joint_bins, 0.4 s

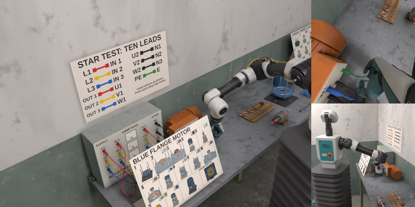R joints -20 71 103 -127 77 2, 313 -464 62, 60 -5 -80, -76 -34 -55, 11, tips 18 29 106, 18 65 108, 7 44 73, -10 40 64, -21 39 58. Torso joints 448. Base. Camera 763 639 1004, -15 -84 -52, -97 24 -9

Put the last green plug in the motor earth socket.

126 129 132 128 128 132 28 128 128 128 128 128 128 128 128 129 128 128 128 128 128 129 128 128 128 128
